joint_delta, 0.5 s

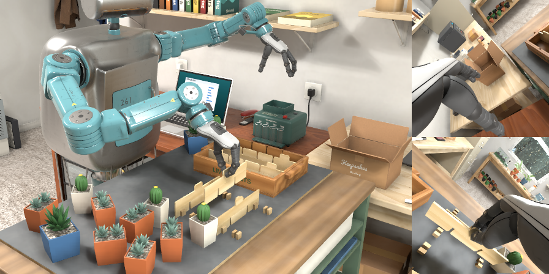R joints 78 37 -70 104 38 -84 67, 587 -166 129, 9 0 -100, 99 -10 9, 0, tips 15 39 124, 22 53 125, 4 54 125. L joints 93 82 -60 114 80 -81 32, 468 400 264, 0 0 -100, -100 0 0, 96, tips 15 12 123, 21 -106 124, 4 -106 125. Torso joints 300. Base. Camera 1147 -1203 695, -48 79 -37, 85 52 1

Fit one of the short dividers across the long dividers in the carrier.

R555323491526501329621500t501510496i499493497m500496498 L499501499500500501500500
